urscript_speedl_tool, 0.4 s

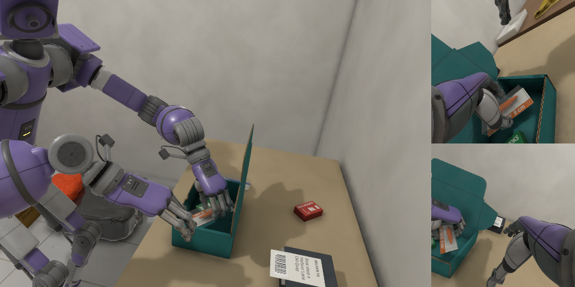R -72 415 452, 25 95 18, 94 -20 -26, 96, tips 15 -12 123, 21 106 124, 4 106 125, -13 107 122. L 28 516 620, 15 99 2, -56 7 82, 38, tips 15 -18 125, 21 -71 126, 4 -71 125, -13 -72 122. Base. Camera 591, 4 45 89, 100 -8 0

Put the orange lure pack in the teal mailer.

speedl(in_tool([0.000, 0.000, 0.000, 0.00, 0.00, 0.00]), a=5) # right
rq_move(0) # right
set_thumb([0.000, 0.000, 0.000]) # right
set_index([0.000, 0.000, 0.000]) # right
set_middle([0.000, 0.000, 0.000]) # right
set_ring([0.000, 0.000, 0.000]) # right
speedl(in_tool([0.013, 0.007, 0.092, 0.00, 0.00, 0.00]), a=5) # left
rq_move(193) # left
set_thumb([0.000, 0.000, 0.000]) # left
set_index([0.000, 0.000, 0.000]) # left
set_middle([0.000, 0.000, 0.000]) # left
set_ring([0.000, 0.000, 0.000]) # left
set_base([0.000, 0.000, 0.000])
